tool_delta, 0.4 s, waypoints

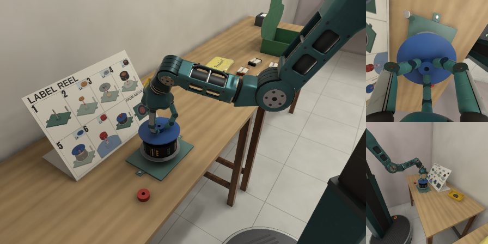R -75 558 686, 0 100 0, 66 0 -75, 28, tips 0 -23 151, 19 11 151, -19 11 151. Base. Camera 687, 0 62 79, 100 -1 0

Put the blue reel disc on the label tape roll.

R500500510500500500485t500515493i481487489m518488490 B500500500
